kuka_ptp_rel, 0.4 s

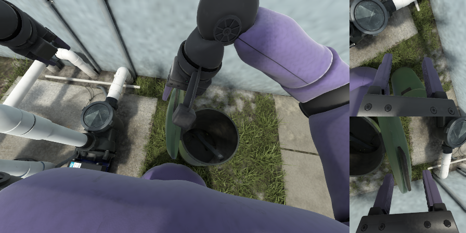R joints 91 21 -64 117 86 -98 89, 343 29 632, -12 27 -95, -3 96 28, 42. L joints 31 79 2 120 66 -91 -92, 412 346 644, 37 18 -91, 82 -52 24, 44. Torso joints 16. Camera 196 11 901, 35 6 -93, 16 -99 0

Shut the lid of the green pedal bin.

R: PTP_REL {A1 -5.39, A2 7.47, A3 2.14, A4 3.48, A5 0.09, A6 4.19, A7 -5.06}
R: GRIP(25.6)
L: PTP_REL {A1 0.07, A2 0.02, A3 -0.03, A4 0.11, A5 0.01, A6 -0.07, A7 0.10}
